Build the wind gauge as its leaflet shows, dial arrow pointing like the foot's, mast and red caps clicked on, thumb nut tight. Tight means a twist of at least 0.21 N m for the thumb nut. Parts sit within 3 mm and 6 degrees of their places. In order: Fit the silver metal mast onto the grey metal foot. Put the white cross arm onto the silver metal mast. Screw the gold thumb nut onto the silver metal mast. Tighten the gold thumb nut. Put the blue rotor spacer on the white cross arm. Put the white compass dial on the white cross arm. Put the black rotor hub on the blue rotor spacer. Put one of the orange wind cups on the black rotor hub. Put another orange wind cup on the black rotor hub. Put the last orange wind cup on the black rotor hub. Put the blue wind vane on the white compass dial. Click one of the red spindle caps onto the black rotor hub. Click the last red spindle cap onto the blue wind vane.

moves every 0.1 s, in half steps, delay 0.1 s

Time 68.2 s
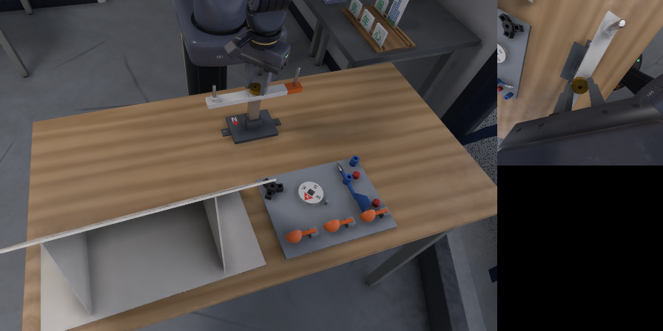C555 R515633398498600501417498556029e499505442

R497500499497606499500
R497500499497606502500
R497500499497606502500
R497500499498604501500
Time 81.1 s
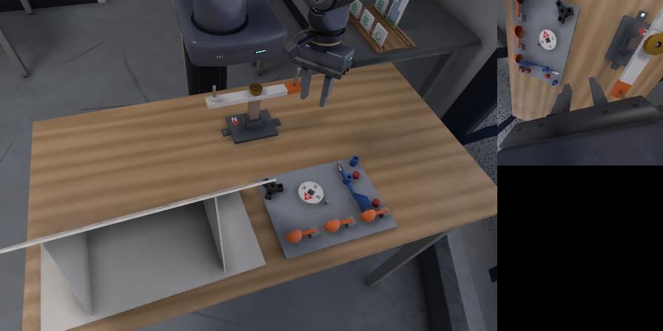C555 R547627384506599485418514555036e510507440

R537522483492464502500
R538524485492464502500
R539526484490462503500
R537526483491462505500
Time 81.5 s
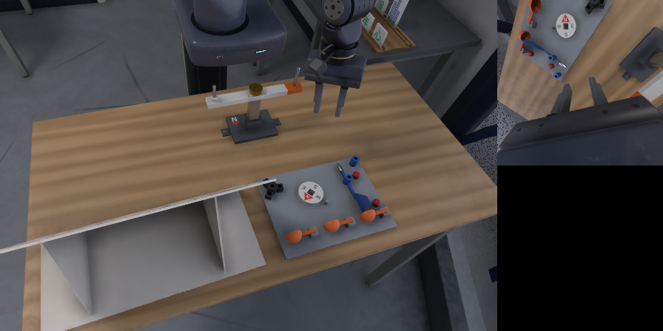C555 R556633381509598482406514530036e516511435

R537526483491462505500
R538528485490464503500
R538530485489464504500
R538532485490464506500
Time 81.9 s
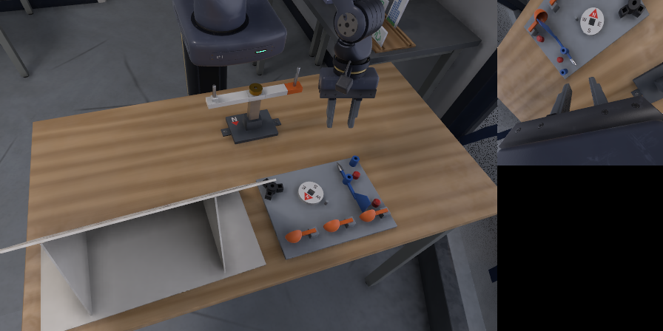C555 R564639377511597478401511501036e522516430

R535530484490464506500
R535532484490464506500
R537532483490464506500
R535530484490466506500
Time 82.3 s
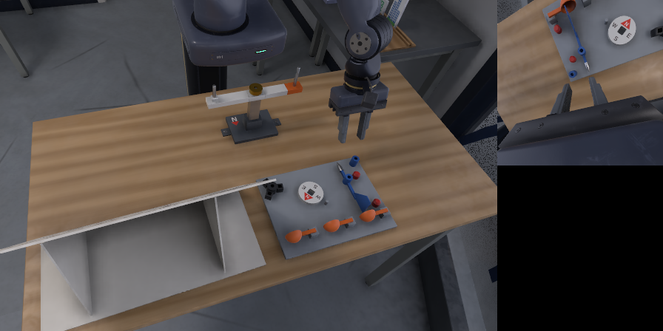C555 R572646373513596474404505473036e529522426

R526524489491474505500
R518514494495482503500
R508506498497490502500
hold
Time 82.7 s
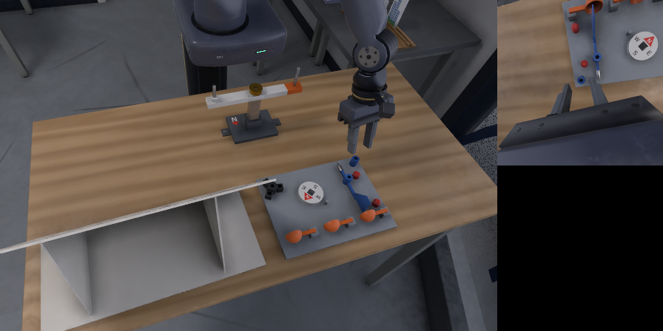C555 R578651371514595471410500456036e535527423

hold
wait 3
R496498500
hold
hold
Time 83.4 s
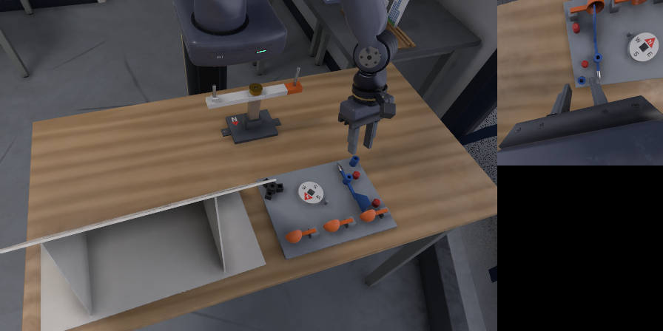C555 R578651371514595471410500456036e535527423

hold
R499512498
R500528496
R500538496
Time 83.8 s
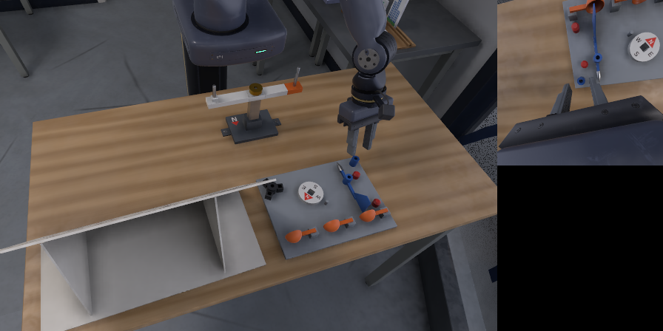C555 R578653371514595471410500456036e535528422

R500538496499500498490
R500534496
R501526497
hold
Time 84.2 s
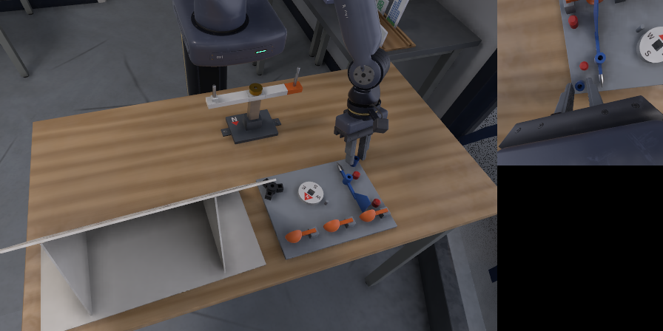C555 R578661369514594471410500456026e538533418

R498502501
hold
R498498501500500500474
R498498501
hold
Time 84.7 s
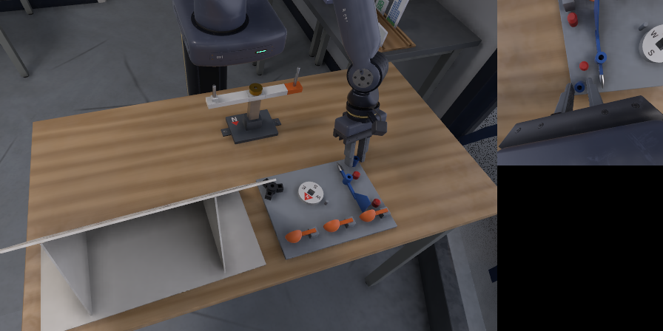C555 R578662369514594471410500456025e539535418

hold
hold
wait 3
R498482501
R495464503
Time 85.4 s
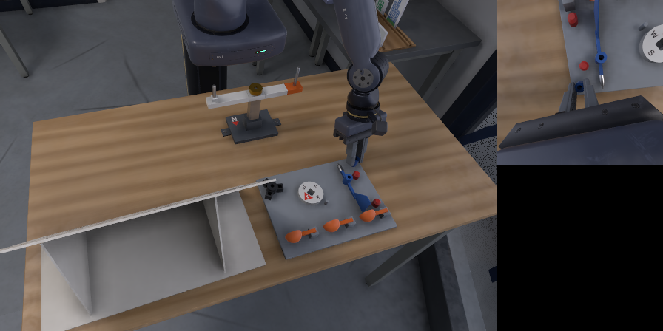C555 R578662369514594471410500456016e539535418

R485442511
R477426520
R462418534500502500500
R448424546501504502500
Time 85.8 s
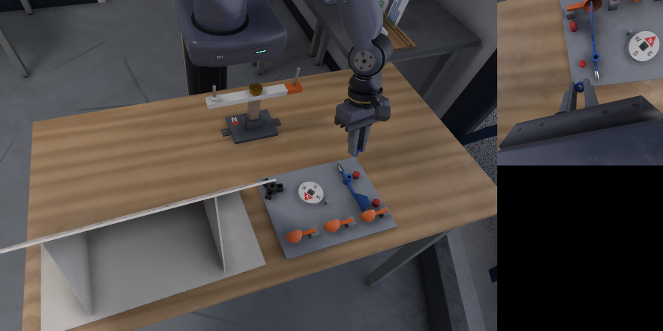C555 R576651371515594470410500456016e534526423

R439428554501504502500
R437434558500504500500
R433436560500504500500
R431436561503504501500
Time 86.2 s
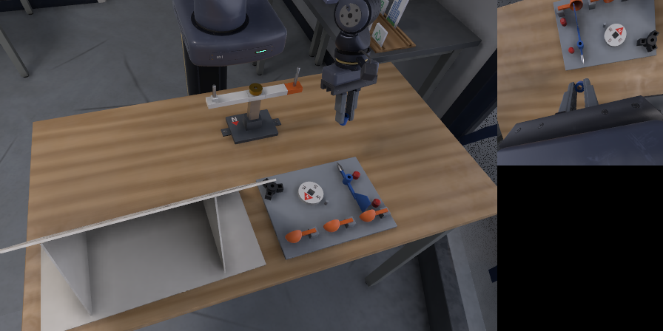C555 R564635382514594470409500459016e521513436

R433436560503504501500
R434438557500504500500
R434440557500504500500
R436448556501504502500
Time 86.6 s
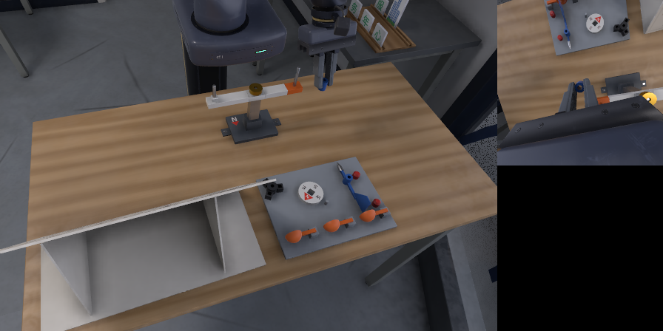C555 R550622395513594470408500461016e505503453

R451472543501504502500
R466496529
R483508515
R495510503
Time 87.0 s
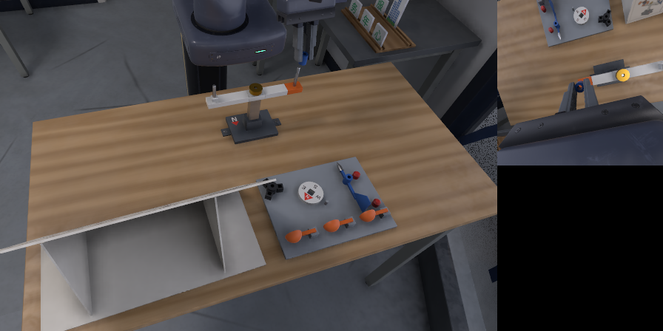C555 R539616405512595470407500463016e493500466

R498508501
hold
hold
hold
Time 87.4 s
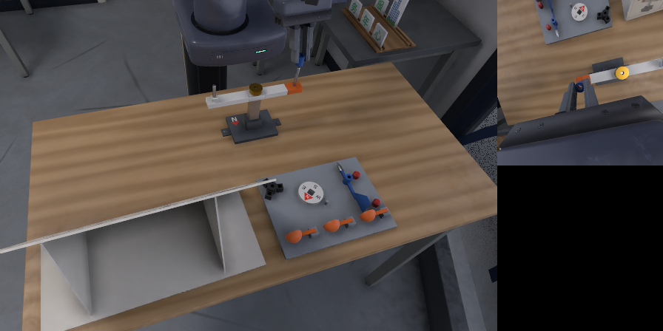C555 R538617405512595470407500463016e493500466

hold
hold
R501500497
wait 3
R500502500
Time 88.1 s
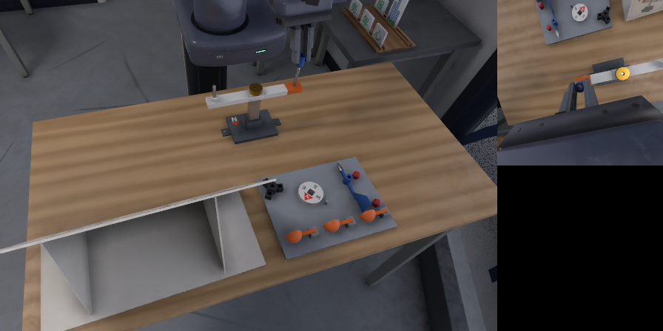C555 R538617405512595470407500463016e493500465

R500504500
R500506500
R498508501
R498510501
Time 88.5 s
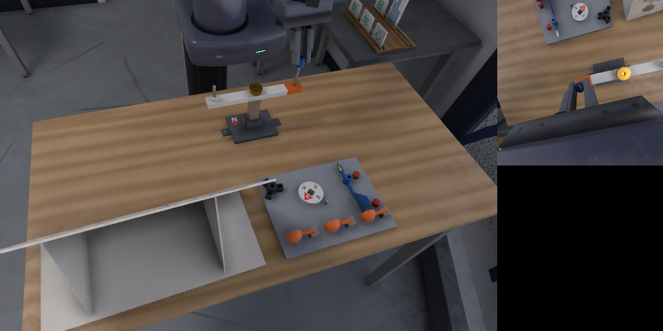C555 R539618405512595470407500463016e494500465

R498510501
R500510500
R500512500
R500512500
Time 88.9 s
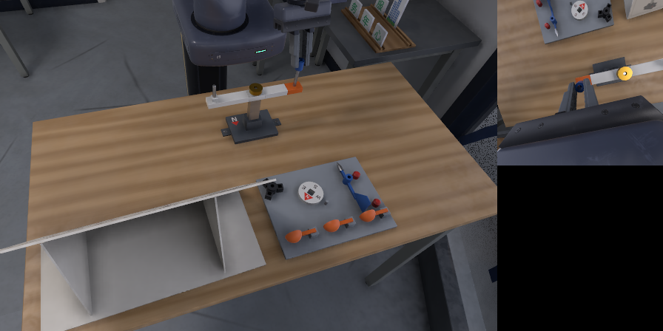C555 R539621405512595470407500463016e495501463

R500510500
R500510500
R500510500
R500510500
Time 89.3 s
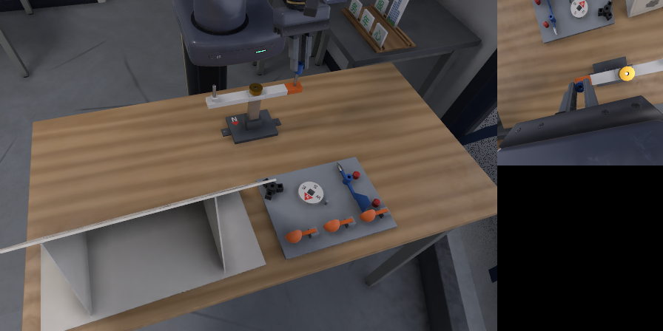C555 R539623405512595470407500463016e497501461

R500510500
R500512500
R500510500
R500510500
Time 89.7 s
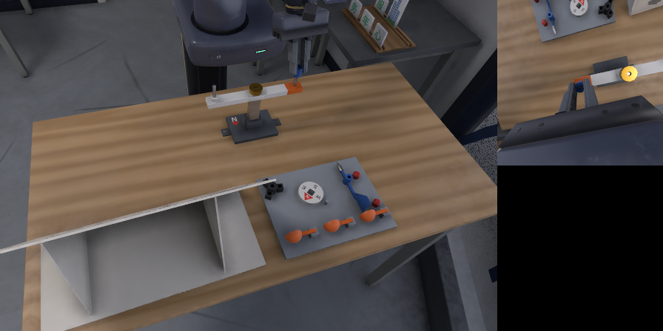C555 R539625405512595470407500463016e499501459

R500510500
R500512500
R500510500
R500510500
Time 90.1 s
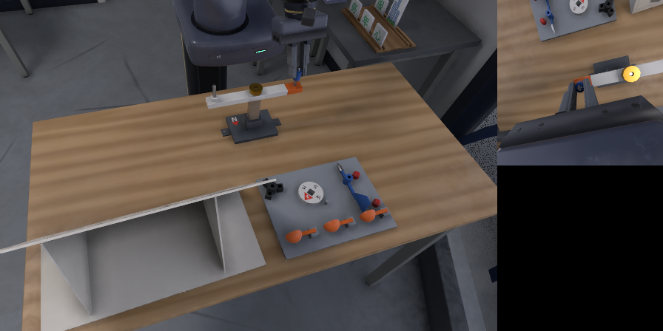C555 R539628405512595470407500463016e501502457

R500510500
R500510500
R500510500
R500512500
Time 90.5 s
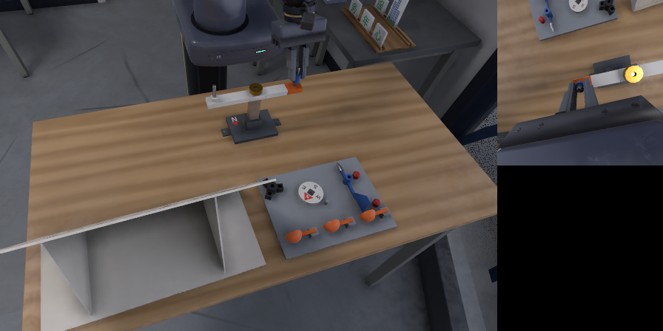C555 R538630405512595470407500463016e502502455

R500512500
R500510500
R500510500
R500508500
